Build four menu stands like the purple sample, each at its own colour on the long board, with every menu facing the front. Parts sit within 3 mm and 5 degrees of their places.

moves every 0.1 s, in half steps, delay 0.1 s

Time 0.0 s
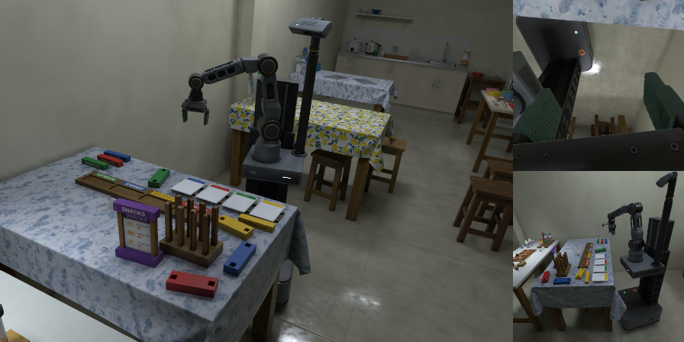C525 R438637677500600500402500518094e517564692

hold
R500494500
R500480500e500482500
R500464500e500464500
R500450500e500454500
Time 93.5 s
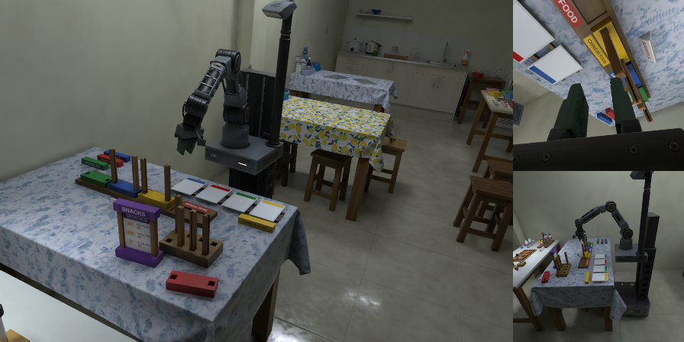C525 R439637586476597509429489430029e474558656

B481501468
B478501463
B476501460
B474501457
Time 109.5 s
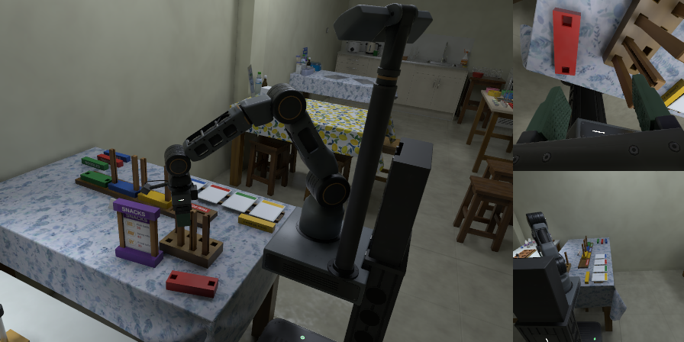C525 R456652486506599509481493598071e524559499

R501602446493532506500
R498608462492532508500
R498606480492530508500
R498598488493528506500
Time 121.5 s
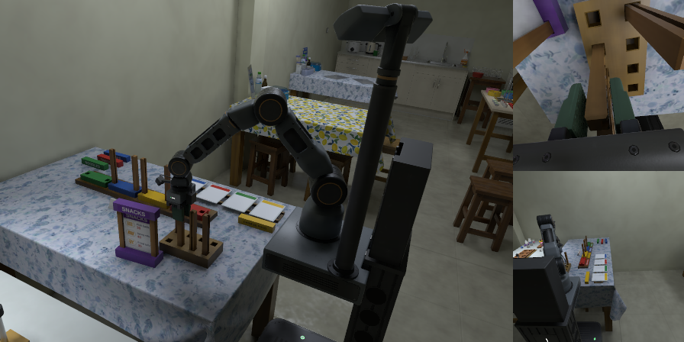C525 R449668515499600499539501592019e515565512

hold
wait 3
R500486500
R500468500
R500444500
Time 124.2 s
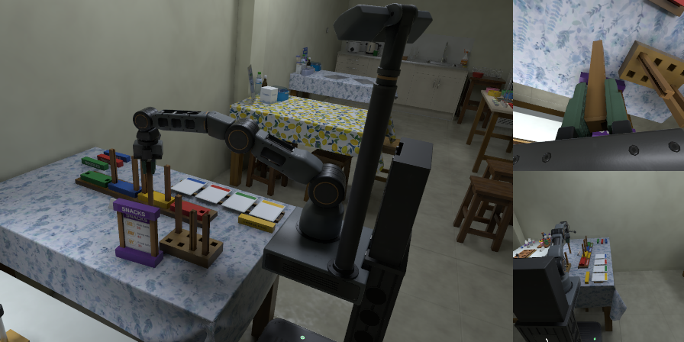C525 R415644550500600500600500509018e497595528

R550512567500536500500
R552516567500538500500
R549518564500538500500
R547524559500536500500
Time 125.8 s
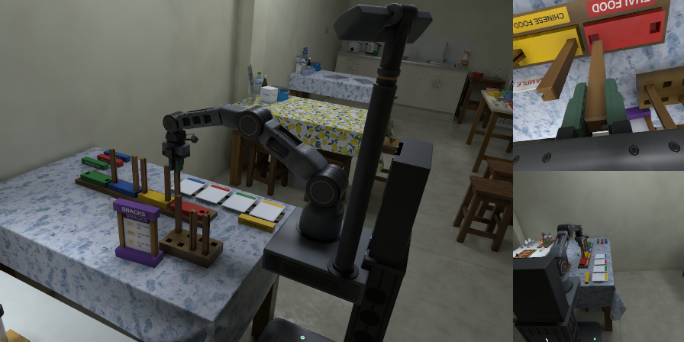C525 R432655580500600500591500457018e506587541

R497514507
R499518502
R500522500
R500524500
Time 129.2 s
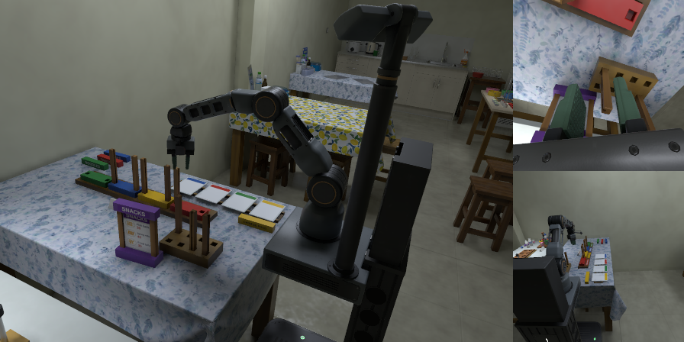C525 R442642556499600501599500517035e518566526

R524510437500462500500
R526512437498464499500
R527514435498462499500
R526514437500462500500
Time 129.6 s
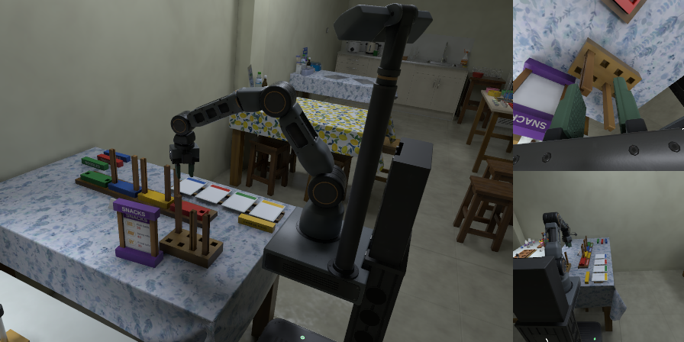C525 R448644543500600501590500543035e523561520

R526514437500462500500
R526514437498462499500
R526516437498462499500
R526516437500462500500
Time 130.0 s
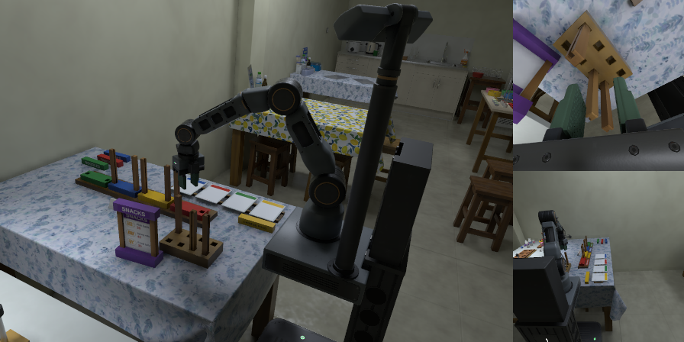C525 R453647531500600501577500564035e526558517

R526518437501462498500
R526518439499462497500
R525518441498464499500
R522516447500468500500
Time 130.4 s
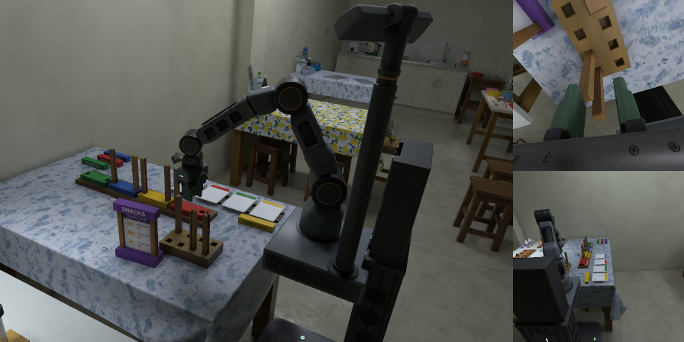C525 R459652516500600501554499584035e530556511

R516510461500478500500
R510508476498486499500
R505504489
R502500496500498500500
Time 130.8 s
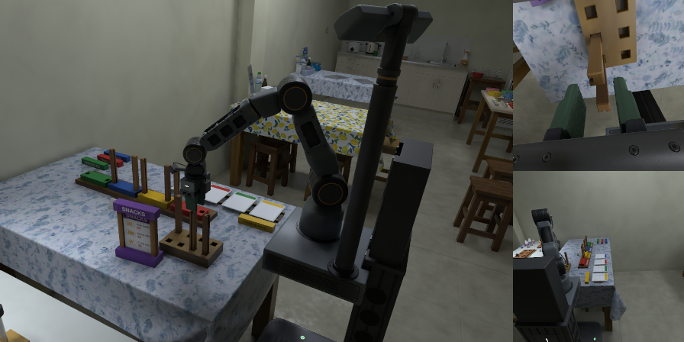C525 R462654509500600500541500591035e531555509

hold
hold
R496516505
R492532508497500501500
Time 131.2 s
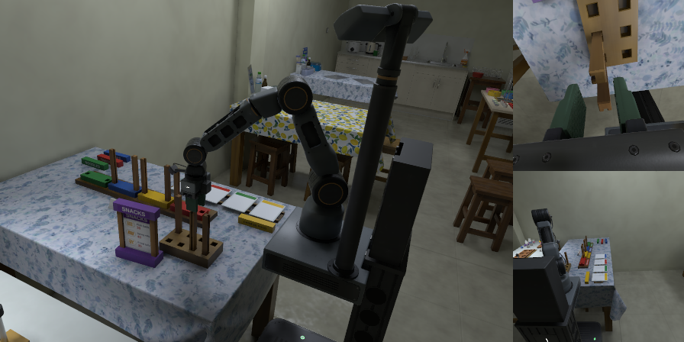C525 R462654509500600501540500592035e530555509

R492550508
R497556503
R500550500
R503538499500500500466
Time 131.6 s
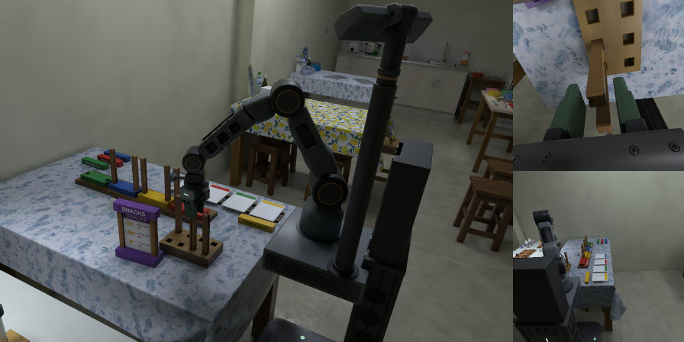C525 R461663510500600499540501592035e525558509

R502524501
R500512500
hold
hold
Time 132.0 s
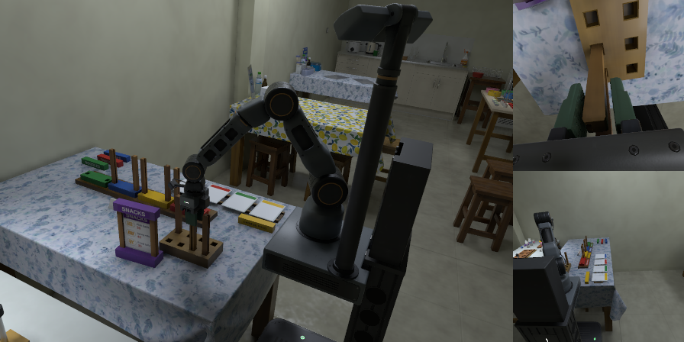C525 R461668510500600499540501592024e522560509

hold
hold
hold
R500484500
R500466500
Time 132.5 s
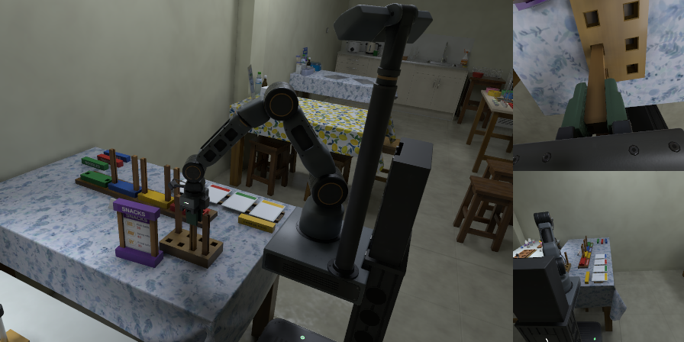C525 R461668510500600499540501592018e522560509

R500446500
R500434500
R499440502500504500500
R500454504500510500500
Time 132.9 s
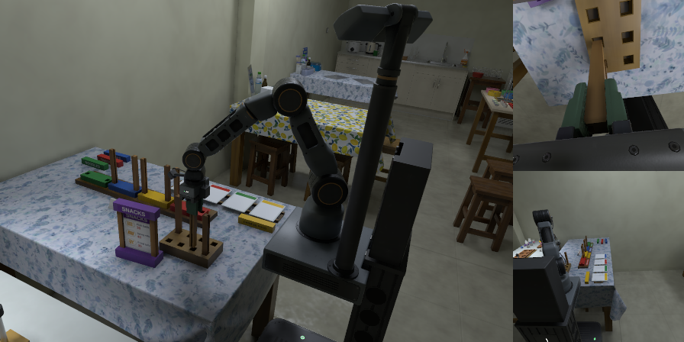C525 R461657510499600499540501591018e528557509

R501470518500520500500
R500480530500530500500
R500490541500536500500
R501496544501538498500
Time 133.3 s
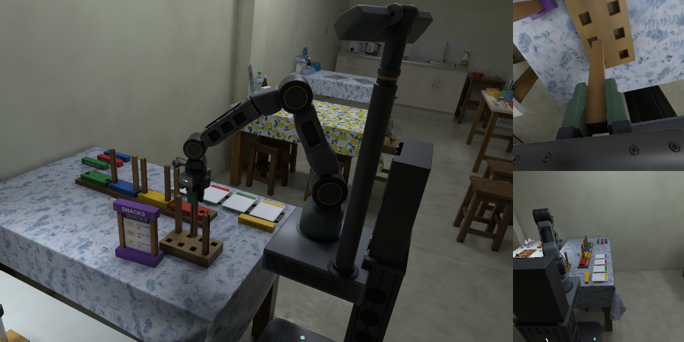C525 R461651514499600499555501583018e531555510

R502500546501538498500
R500502546502538501500
R500502546502538501500
R500504546500538500500
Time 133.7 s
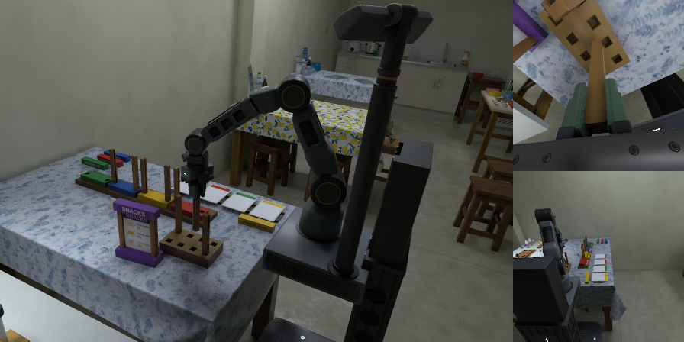C525 R461651525500600500578500562018e531555514

R502504546500538500500
R502504546500540500500
R502504546500540500500
R500504546500538500500
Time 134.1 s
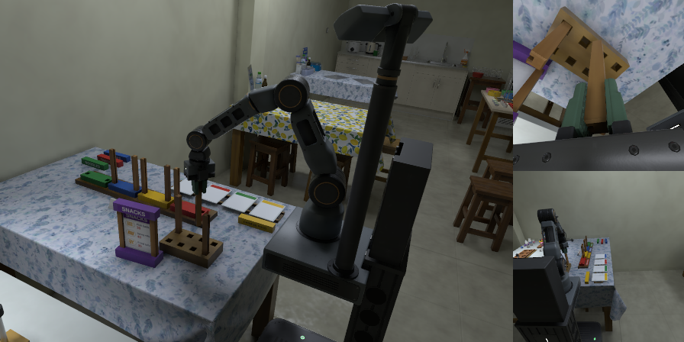C525 R462652533500600500591500541018e530556517

R500504546502538501500
R501504544502538501500
R503504545500538500500
R500502546500538500500
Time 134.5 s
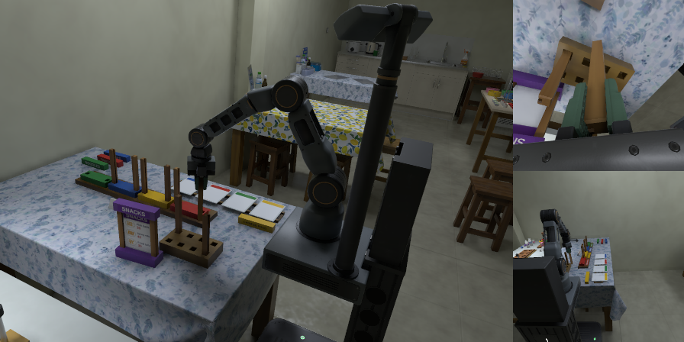C525 R462653543500600500599500514018e529557520

R500502546500538500500
R502504546501538498500
R502504546501538498500
R500504546500538500500
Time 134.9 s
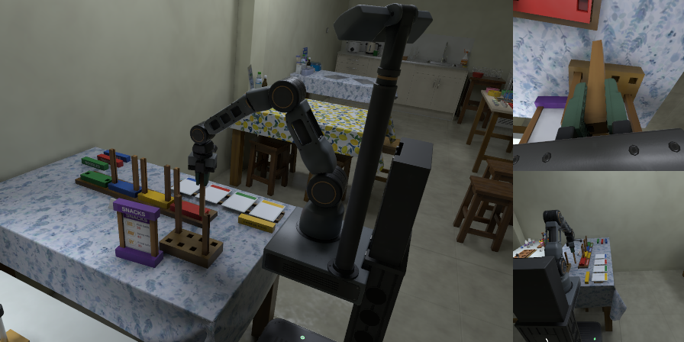C525 R462653553500600500599500486018e528559525

R502504542502536501500
R502504538502534501500
R501502529500524500500
R499500519500516500500
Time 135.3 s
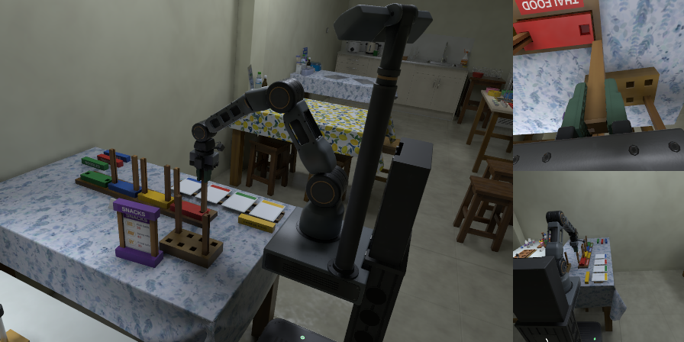C525 R462654561500600500592500462018e527560528

R501500509
hold
hold
hold
R494502510
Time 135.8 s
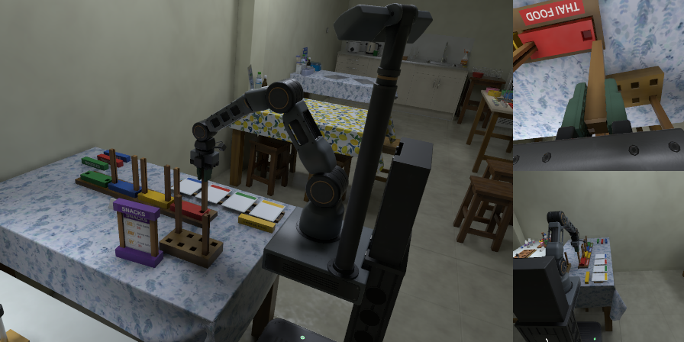C525 R462654563500600500591500458018e526561530

R489506521
R487510527498502499500
R487512525
R493514517
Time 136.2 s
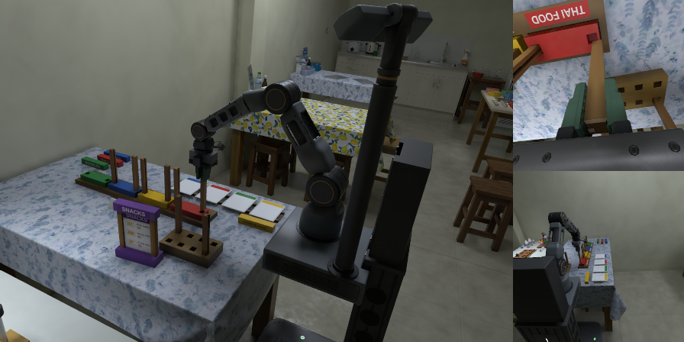C525 R460655566500600500590500457018e524563532

R497516507
R499518502
R500520500
R500524500
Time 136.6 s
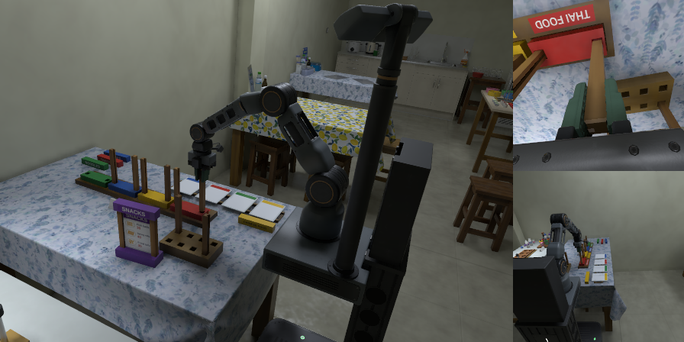C525 R459659569500600499590499457018e522566534

R501524498
R501526498
R500522500
R500514500
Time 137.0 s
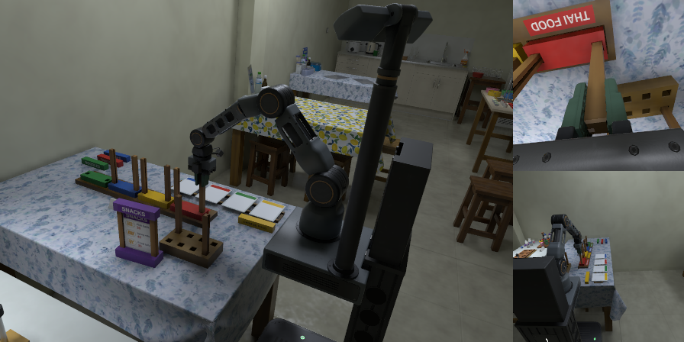C525 R459664568500600500590500457018e520567535

hold
hold
R500504500500500500511
R500502500
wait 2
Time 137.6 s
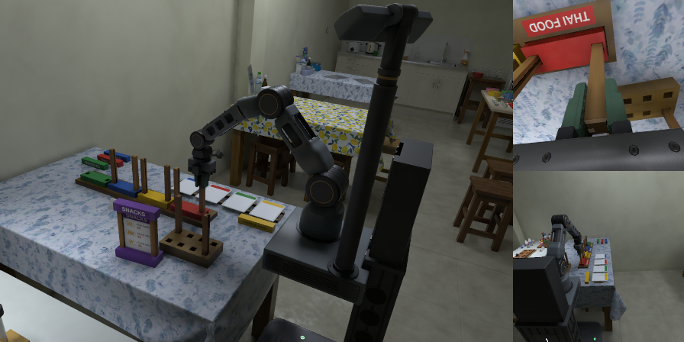C525 R459665568500600500590500457018e520568535

hold
hold
hold
hold
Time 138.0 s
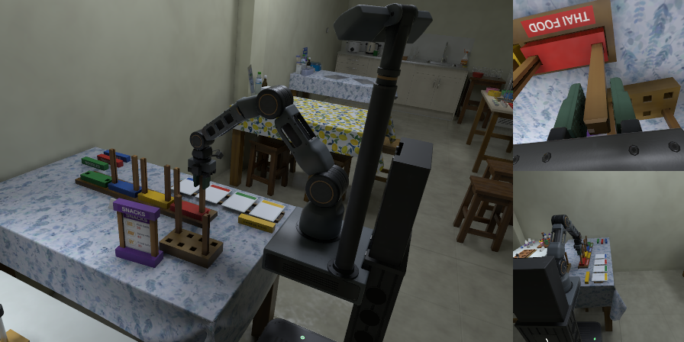C525 R459665568500600500590500457029e520568535

R500484500
R500466500
R500446500
R500436500500498500506
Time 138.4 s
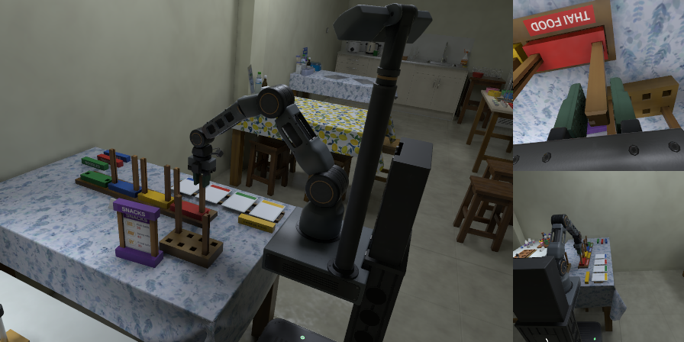C525 R459662568500600500590500457029e521566534

R501440498500494500500
R502454494500490500500
R504466480500478500500
R507472464500468500500
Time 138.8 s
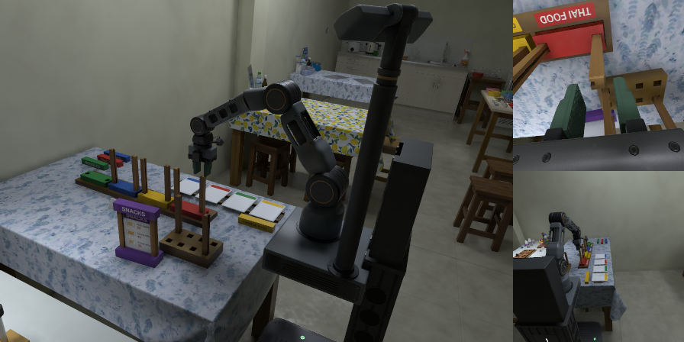C525 R460650568500600500592500461035e525562532

R510480450500462500500
R512488446498462499500
R512494446498462499500
R512498444500462500500
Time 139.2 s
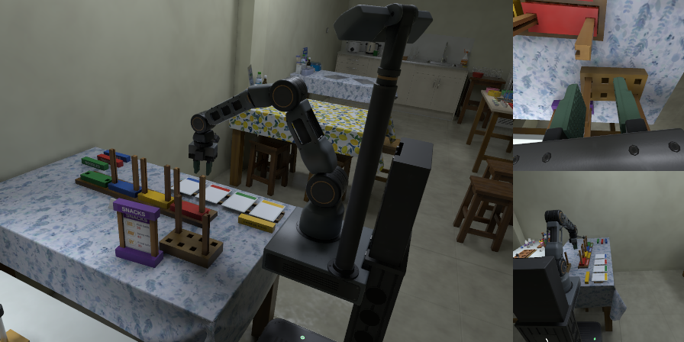C525 R462646557500600499599500488035e530557525

R512502444500462500500
R513504443500462500500
R512506444498462499500
R512506444500462500500
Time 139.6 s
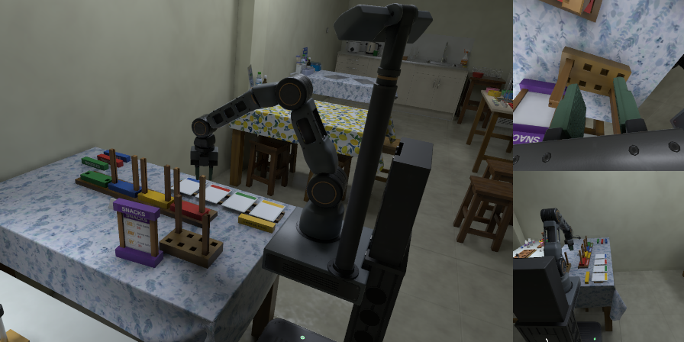C525 R464646547500600500599500513035e533555521

R512506444500462500500
R512506444500462500500
R512508444498462499500
R512510444498462499500
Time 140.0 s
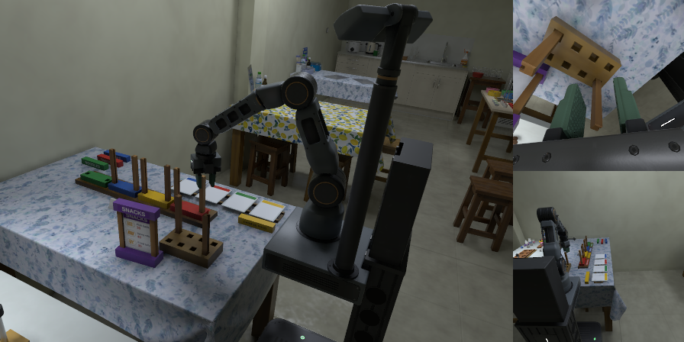C525 R467648534500600500590500543035e536553516

R512510444500462500500
R512508446500462500500
R514510445500462500500
R512512444498462499500
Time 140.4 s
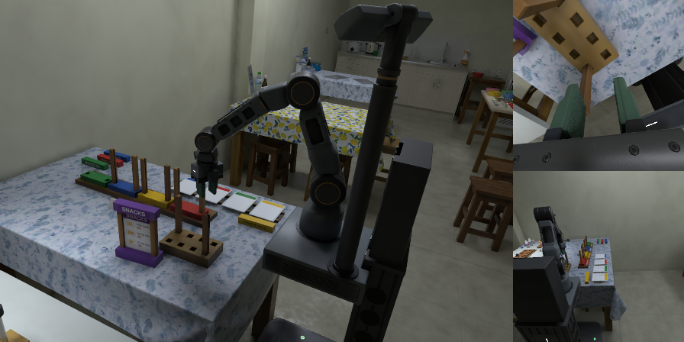C525 R469650524500600500577500563035e538552513

R512510444498462499500
R512510446500462500500
R511510448500464500500
R511510453500466500500
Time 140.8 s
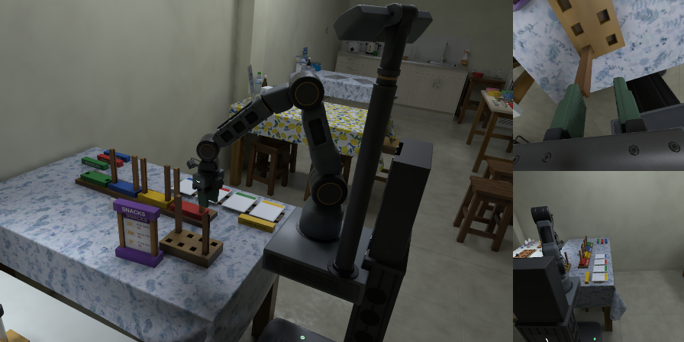C525 R472652512500600500557500582035e539551510

R508508466500476500500
R506506481498486499500
R502502490498494499500
hold
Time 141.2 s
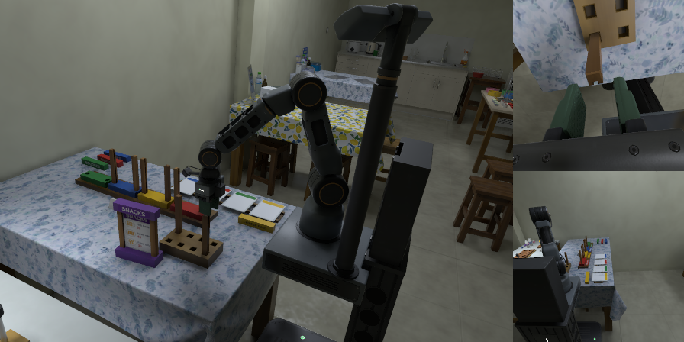C525 R474654505500600500541500591035e540551507

R500500500
hold
hold
hold
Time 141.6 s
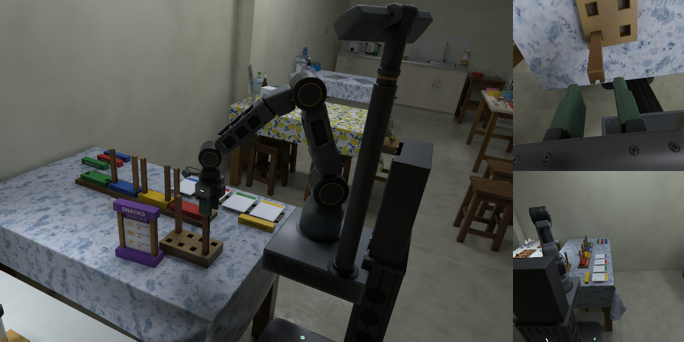C525 R474654504500600500540500592035e539551507

R495514502499500502500
R490532504
R492550503
R496556500
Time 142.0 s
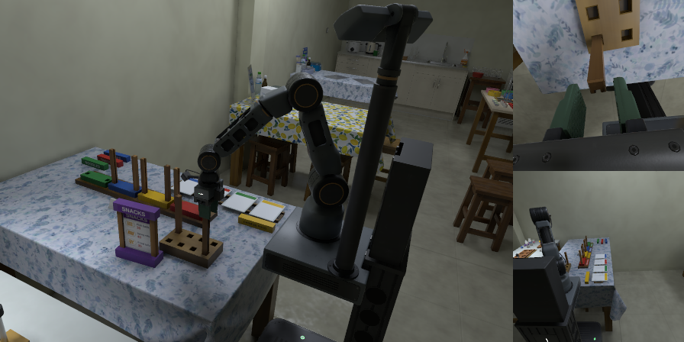C525 R473658505500600499540501592035e537552507

R500550500
R500538500501500503466
R500522500
R500512500500500500500
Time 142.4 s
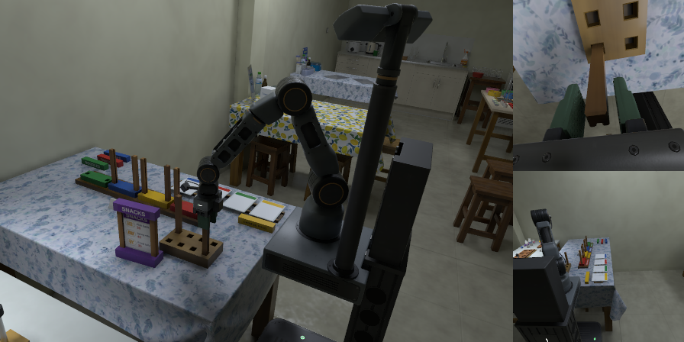C525 R472668505499600500540500592035e530555507

hold
hold
hold
hold
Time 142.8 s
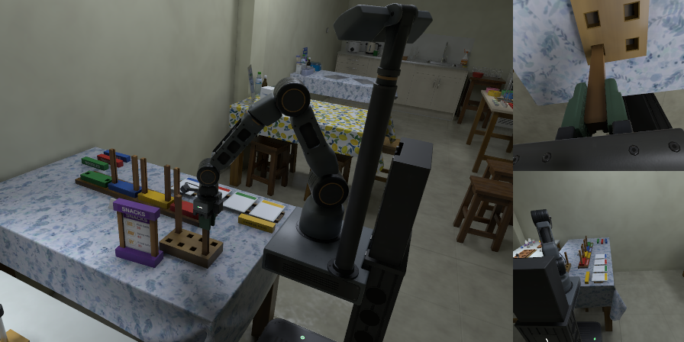C525 R472669505499600500540500591018e529556507

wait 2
R500484500
R500464500
R500436500
R505418504
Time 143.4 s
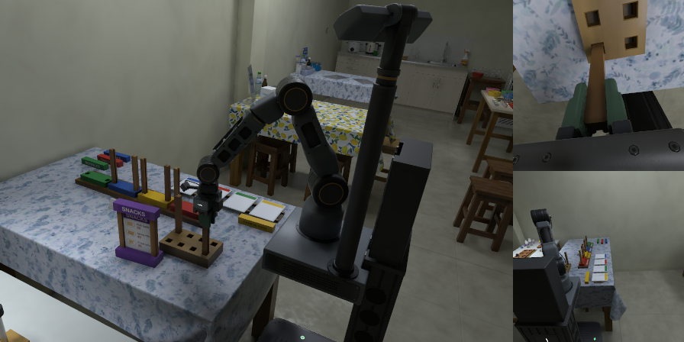C525 R472665505499600500540501591018e531555507

R524416525500506500500
R546430550500514500500
R570452566500518500500
R585472571501522498500
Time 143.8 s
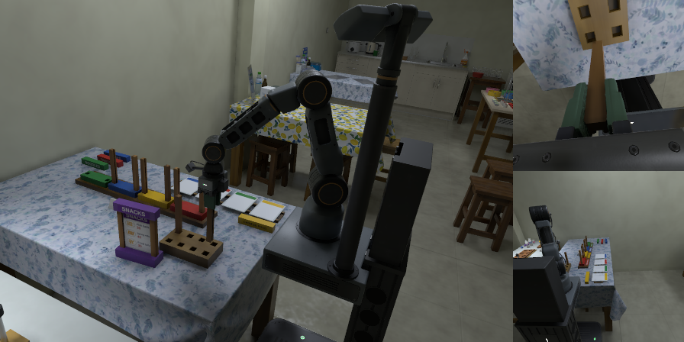C525 R477649510499600500544501590018e546549509

R593490563501522498500
R587500552501520498500
R567504537501516498500
R545504523501510498500
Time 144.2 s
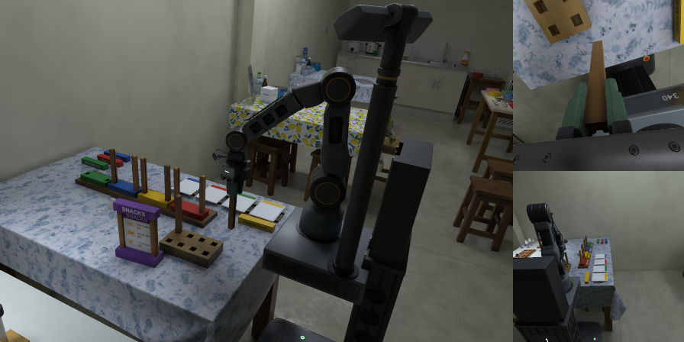C525 R495645523499600499557501582018e563547509

R521504511
R507502503500502500500
hold
hold
